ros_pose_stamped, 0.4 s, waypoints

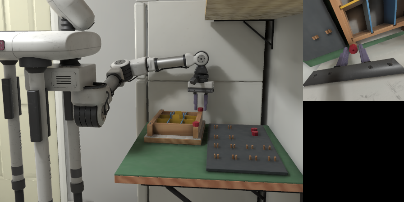R 646 358 970, 0 0 -100, -99 17 0, 31. Base. Camera 654 -1289 1303, -14 97 -18, 99 14 -1
pose: {position: {x: 0.6460, y: 0.3580, z: 0.9697}, orientation: {x: -0.646, y: 0.763, z: 0.003, w: 0.000}}
gripper: {position: 0.0313}
base: {forward: 0.0000, left: 0.0000, turn_left: 0.000}

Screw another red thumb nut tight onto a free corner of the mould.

pose: {position: {x: 0.6462, y: 0.3581, z: 0.9696}, orientation: {x: -0.916, y: 0.402, z: 0.000, w: 0.002}}
